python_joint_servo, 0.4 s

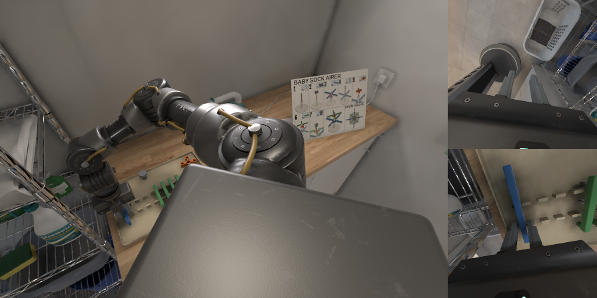R joints 73 40 -99 90 -70 -13 1, 505 -313 949, 0 0 -100, -67 -74 0, 21. L joints 88 26 -114 128 -71 -16 69, 372 189 1024, 0 0 -100, 87 -50 0, 32. Torso joints 929. Head -74 46. Camera 73 -78 1626, 19 -67 -72, -96 -28 0
right.servo_j([1.276, 0.697, -1.735, 1.568, -1.215, -0.225, 0.012])
right.gripper.move(0.021)
left.servo_j([1.533, 0.461, -1.989, 2.233, -1.240, -0.287, 1.209])
left.gripper.move(0.032)
torso.move(0.929)
head.move(-1.291, 0.801)

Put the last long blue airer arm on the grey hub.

right.servo_j([1.273, 0.696, -1.736, 1.564, -1.211, -0.226, 0.007])
right.gripper.move(0.000)
head.move(-1.290, 0.801)
